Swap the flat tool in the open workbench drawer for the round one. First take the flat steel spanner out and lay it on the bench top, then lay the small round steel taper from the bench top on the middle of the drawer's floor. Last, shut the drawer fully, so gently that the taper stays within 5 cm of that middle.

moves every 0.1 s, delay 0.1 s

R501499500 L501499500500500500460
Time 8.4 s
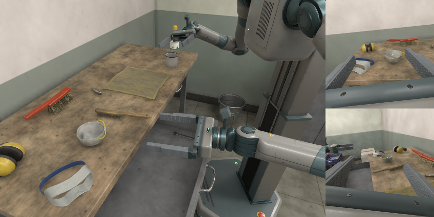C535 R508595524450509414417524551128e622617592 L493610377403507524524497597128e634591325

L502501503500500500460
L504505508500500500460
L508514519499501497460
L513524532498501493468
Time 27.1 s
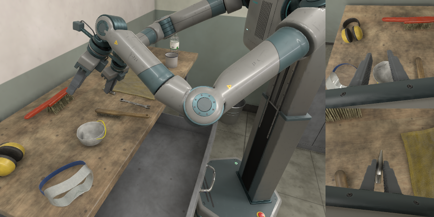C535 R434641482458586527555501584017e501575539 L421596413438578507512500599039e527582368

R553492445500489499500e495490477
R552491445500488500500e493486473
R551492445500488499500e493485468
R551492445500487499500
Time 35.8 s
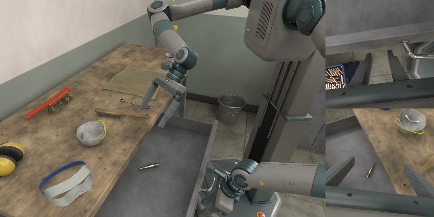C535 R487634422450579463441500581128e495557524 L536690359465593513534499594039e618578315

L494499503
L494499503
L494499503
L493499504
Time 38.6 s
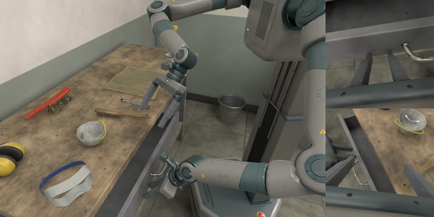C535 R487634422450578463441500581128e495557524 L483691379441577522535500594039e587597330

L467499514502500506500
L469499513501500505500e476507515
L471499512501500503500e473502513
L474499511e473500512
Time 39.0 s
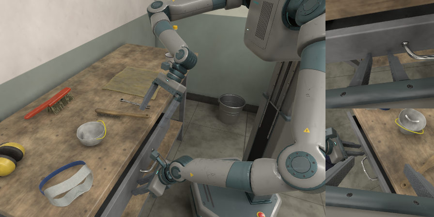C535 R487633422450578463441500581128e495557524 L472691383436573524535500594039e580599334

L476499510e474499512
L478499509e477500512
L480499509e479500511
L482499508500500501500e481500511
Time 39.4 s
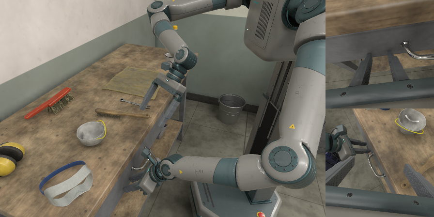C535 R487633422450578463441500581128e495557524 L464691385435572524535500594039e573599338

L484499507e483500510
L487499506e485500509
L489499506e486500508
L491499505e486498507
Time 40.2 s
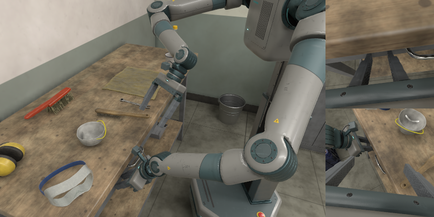C535 R487634422450578463441500581128e495557524 L456692389435572524535500594039e565598341

L495499503
L496499503
L497499502
L498498502
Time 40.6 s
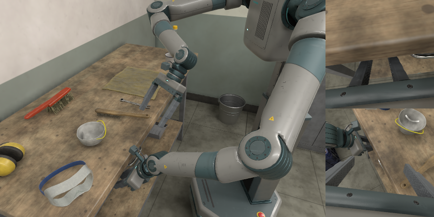C535 R487634422450579463441500581128e495557524 L454692389435572524535500594039e563598342

hold
hold
hold
L504498499
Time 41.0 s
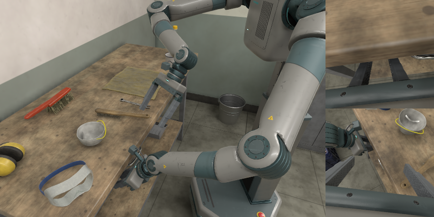C535 R487633422450578463441500581128e495557524 L454692389435572524535500594039e563597342

L511497497
L525494492
L539491487500500500540
L550484483500500500540
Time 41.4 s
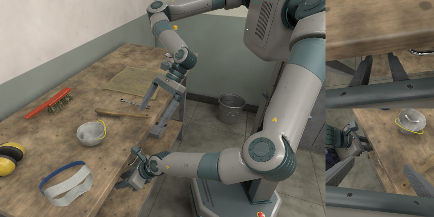C535 R487634422450579463441500581128e495557524 L461690386435572524534500594069e568597338

L554476481500500500540
L552470483500500500540
L546469485500500500537
L535473489
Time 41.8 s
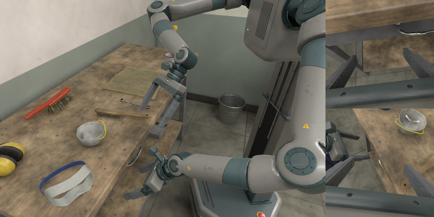C535 R488633422450578463441500581128e495557524 L477682381435572524534500594127e583592328

L524479493
hold
L506493499
hold
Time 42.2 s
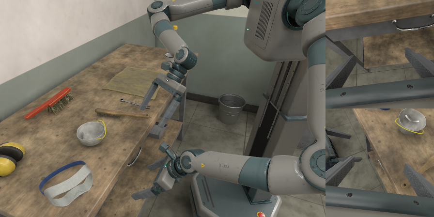C535 R487634422450579463441500581128e495557524 L481678379435572524534500594127e588588323

hold
hold
hold
hold
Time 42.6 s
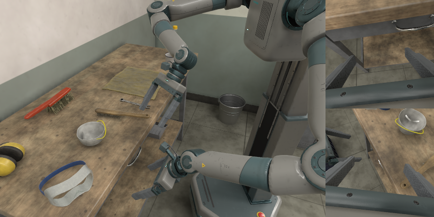C535 R487634422450579463441500581128e495557524 L481678379435572524534500594127e588588323

hold
L501499501
hold
hold
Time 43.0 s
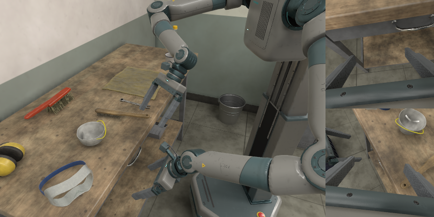C535 R487634422450578463441500581128e495557524 L481678379435572524534500594127e588588323

done
